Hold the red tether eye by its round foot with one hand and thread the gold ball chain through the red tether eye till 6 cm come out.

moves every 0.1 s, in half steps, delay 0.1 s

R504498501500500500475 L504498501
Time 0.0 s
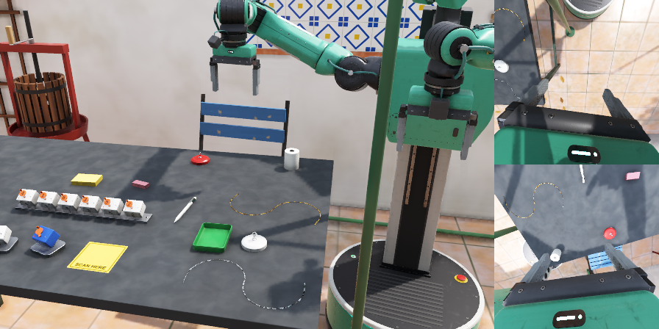C525 R493597561500600500406500535110e504557652 L595600460500600500594500465110e685560477

R499504504500498500500
R493514508500494500500
R484530513500486500500
R476548518500478500500
R465566523499472502500
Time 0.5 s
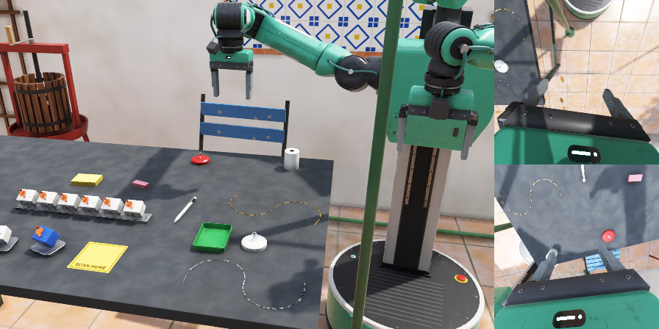C525 R490602562501600500404501528085e502561653 L595600460500600500594500465110e685560477

R457580528499466502500e496540520
R451588532502462501500e505518521
R450592534502460501500 L504498501
R451592532499460502500
R449590532499462502500
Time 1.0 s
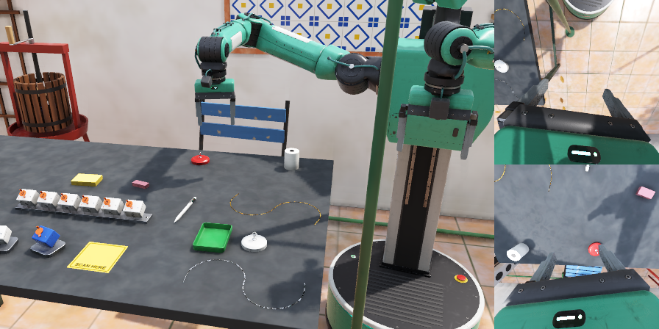C525 R477626570501600500400501493085e502570659 L595600460500600500594500465110e685560477

R454580529501466503500
R463568524501470503500
R473550520500476500500
R482532512500484500500
R493516508
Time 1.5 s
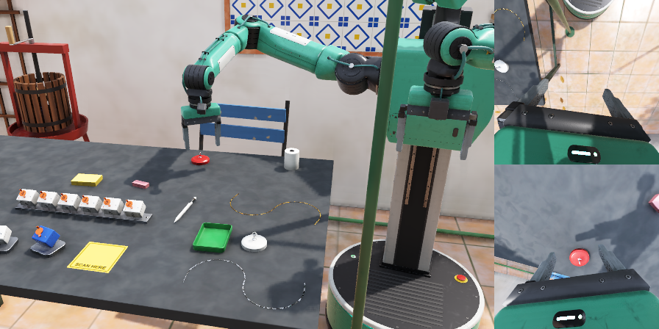C525 R466646576501600500406501466085e502572660 L595600460500600500594500465110e685560477

R499504504499498502500
hold
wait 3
R504496501
R506494502
hold
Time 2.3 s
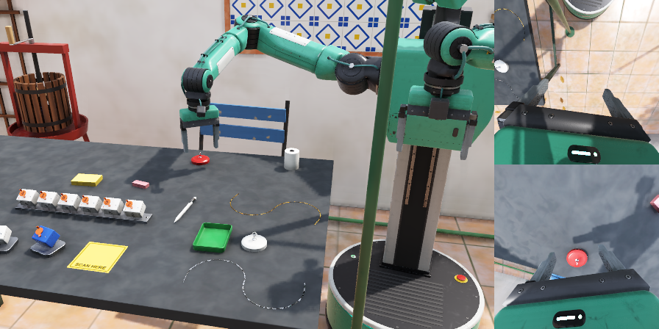C525 R465647577500600500407500464085e502572660 L595600460500600500594500465110e685560477

hold
hold
R501504509500502500491
R498512521500504500500
R496522537500508500500
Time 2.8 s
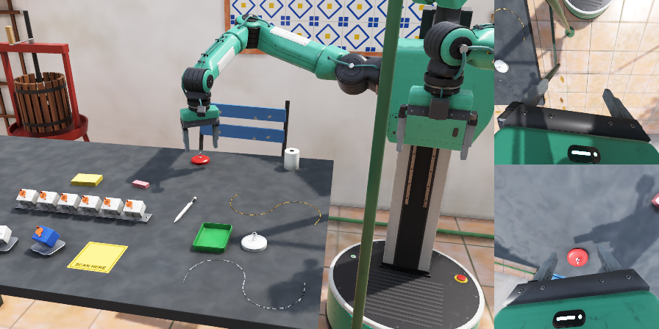C525 R465648578500600500406500465076e503571661 L595600460500600500594500465110e685560477

R494532549500512500500
R492536548500510500500
R493536540500508500500
R497532525500506500500
R500526511
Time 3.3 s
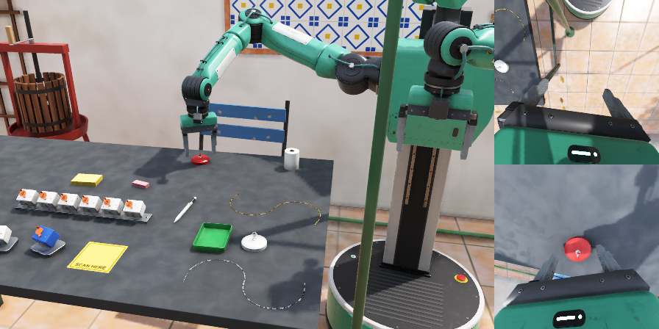C525 R463657589500600500404500473076e506567664 L595600460500600500594500465110e685560477

R502518505
R503510503
hold
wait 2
R502500501
R502504501
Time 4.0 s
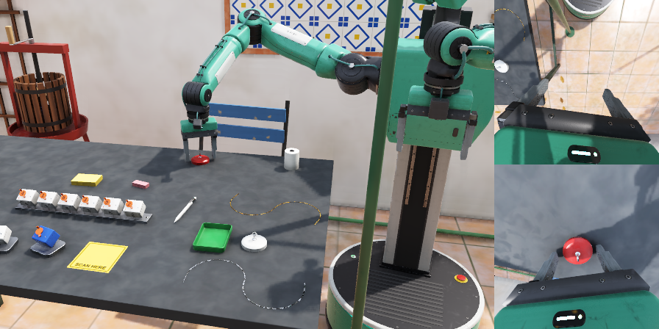C525 R463661590501600500404500474076e505568663 L595600460500600500594500465110e685560477

R502506501
R502506501
R502506501
R502506501
R502506501
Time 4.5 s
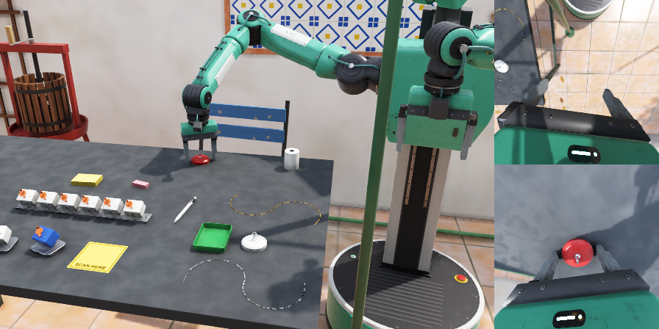C525 R463663590501600500404501474076e505568663 L595600460500600500594500465110e685560477

R502498501
hold
hold
hold
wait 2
R504498501500500500472
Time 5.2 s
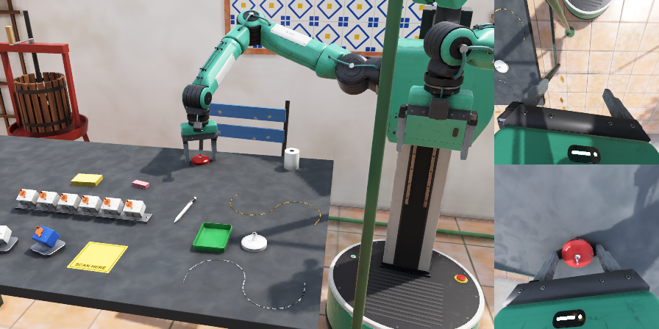C525 R463664590500600500404500474076e505569663 L595600460500600500594500465110e685560477

hold
hold
hold
hold
hold
R502484501 L501502503502496501475
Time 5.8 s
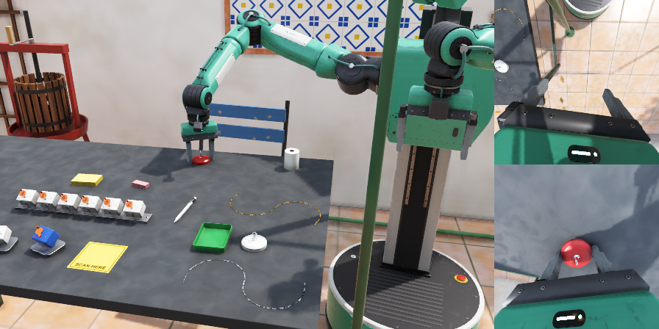C525 R463664590500600500404500474059e505568663 L595600460500600500594500465110e685560477

R503466499 L500508504502492501500
R510448487500504500500 L498514506504484500500
R522438472500510500500 L495520507506476500500
R535442449500516500500 L493526508508472501500
R547452430500520500500 L492528510510472502500
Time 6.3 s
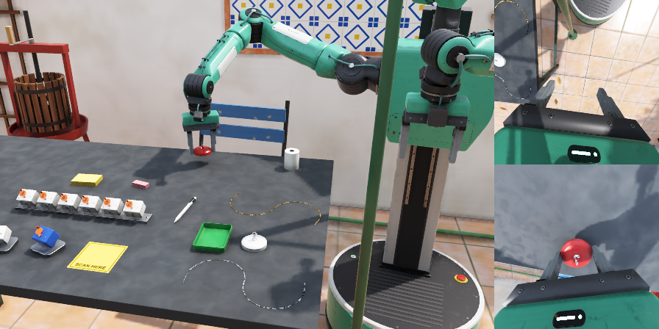C525 R466652585500600500402500479059e506567664 L594604461500600504598501479085e684562477

R554464416500524500500 L490528509510470502500
R557470410499526502500 L490528509509470499500
R559480409500528500500 L489526511509470499500e490514498
R562488408498528499500 L491528512508470501500e494512498
R562494408498530499500 L492528510508470501500e495516496
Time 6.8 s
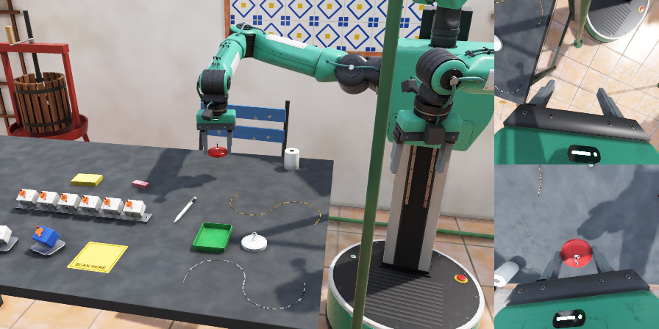C525 R480645561500600501400500503059e498578654 L590612463497599513600502508085e683567475

R562498408500530500500 L490528509510470502500e493518495
R562498406500530500500 L490528509510470502500
R562498406500530500500e488622377 L490528509510470502500
R565496405499528502500e494564379 L492526510509470504500
R565494405499528502500e497528387 L492526510507470503500
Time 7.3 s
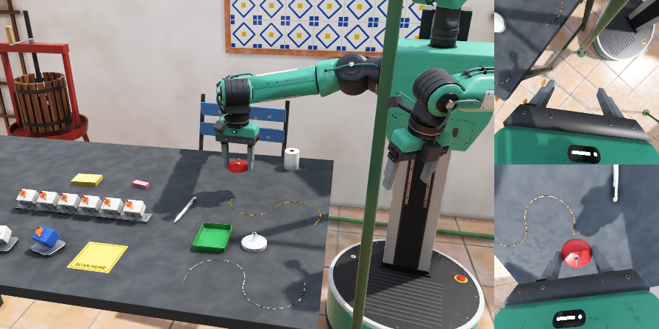C525 R498645533500600501406500533059e489618621 L586622466490597521592501539085e683572474

R564496407498528499500e501508393 L490526509507470505500
R562498408498528499500e503492398 L488526508506468507500
R560498407500530500500e506484402 L489528506506468507500
R560496407500530500500e511474401 L489526506507470509500
R561502410497528501500e516474403 L488526508507470509500
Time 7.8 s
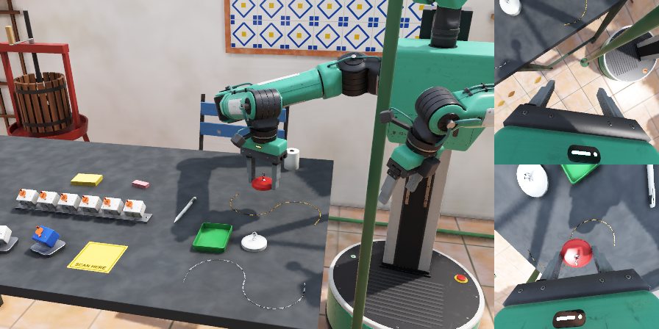C525 R513644509500600501417499556059e490617597 L583629467480595522578502563085e685575472

R560512412497526501500e520478409 L488528508506470507500
R556526417498524499500e527494414 L488528508506470507500
R552540422498522499500 L487526506505470509500
R546550432498518499500 L489526506505470509500
R539554444498514499500 L489526506506470507500
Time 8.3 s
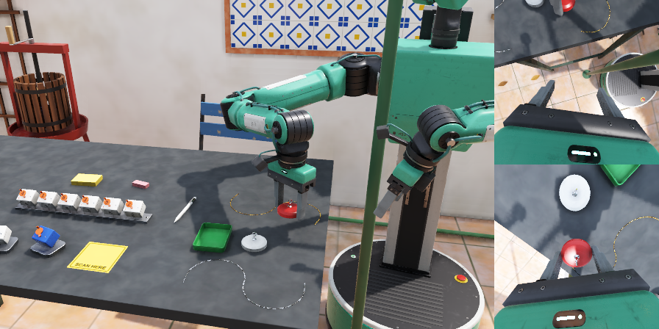C525 R528651486500600501432499574059e496614573 L579637469467592520557502582085e688579471

R525548463498508499500 L489524506506472507500
R514540482498504499500 L491520505506476507500
R506526496 L496514505504482506500
R504514501 L497508503501488503500
R501506503500500500500 L499504502
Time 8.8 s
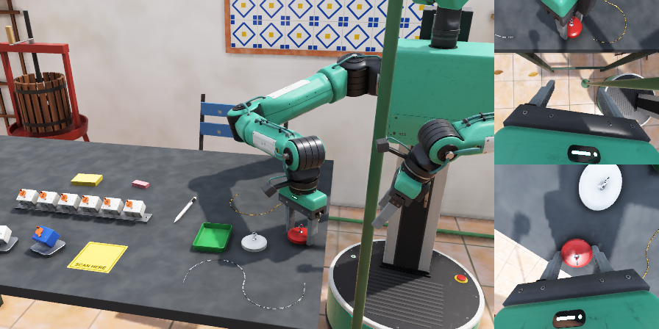C525 R533662478500600500437500577059e501620565 L576643470458589516537500593085e691582470

L501500503
R502498501
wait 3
L504496501
L506496502
hold
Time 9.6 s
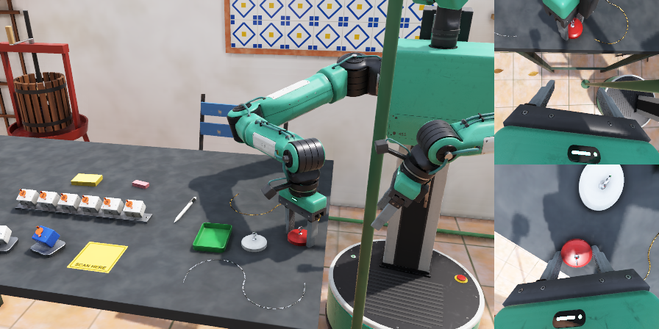C525 R533663478500600500437500577059e501621565 L576643470458589516536500593085e691582470

hold
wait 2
R502502501
R502506501
R502496501
hold
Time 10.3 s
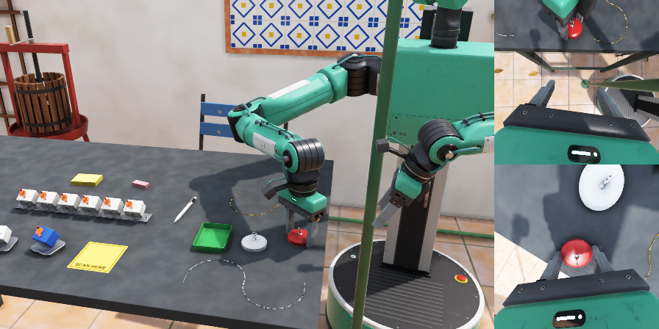C525 R533663478500600500437500577059e501621565 L576643470458589516536500593085e691582470

hold
hold
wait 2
R504498501500500500519
hold
hold
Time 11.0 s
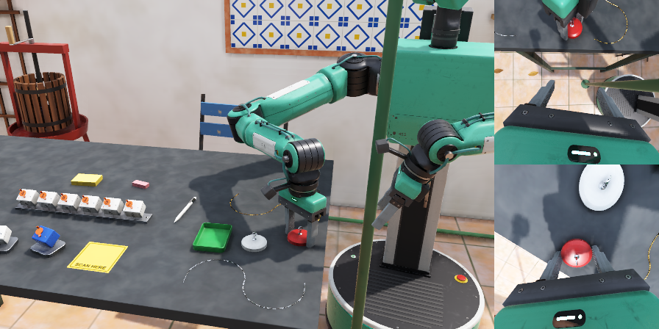C525 R533663478500600500437500577069e501621565 L576643470458589516536500593085e691582470

hold
R501498503
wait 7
R501488503
R501474503
R503454508500506500500
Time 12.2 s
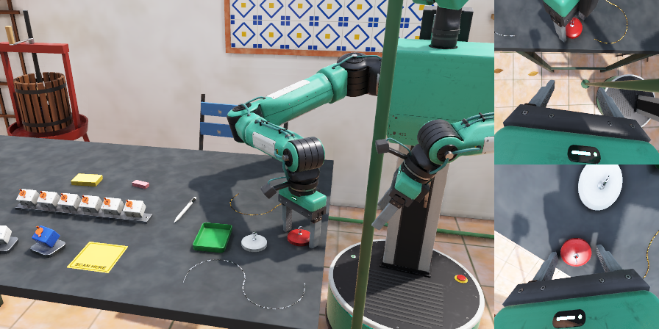C525 R533662479500600500437500577078e501620565 L576643470458589516536500593085e691582470

R506440517500512500460
R507426533499522502460e487468510 L494492504
R507420548499532502462e478450524 L484486507
R508424563500542500500e473442537 L468474509
R509434576501550498500e473448547 L451466511
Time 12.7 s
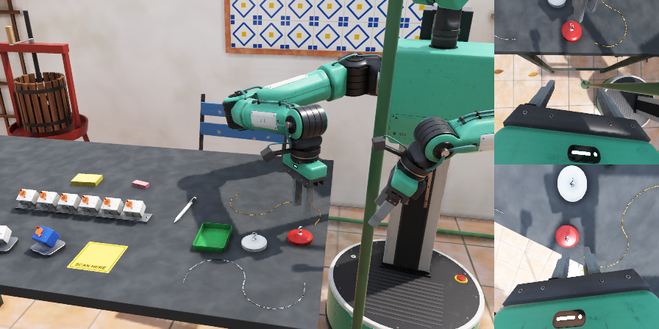C525 R534644487499600499454500589030e498612568 L573641471458589516536500593085e689582470

R509456581501554498500e474468554 L434460515
R511482582500556500500e478488556 L422460519
R510512583500558500500 L417476519
R511534582501556498500 L415498518
R511546575503550499500 L418524517
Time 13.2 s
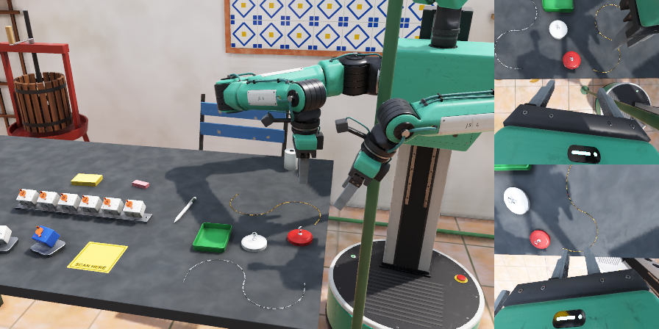C525 R536639509499600499504501600030e491605585 L553633475458589516536500593085e670579475

R510544562502542501500 L423542517
R508534546500530500500 L434546515e426534535
R507522531500520500500 L446542513
R504508517500510500500 L464530510
L479518505
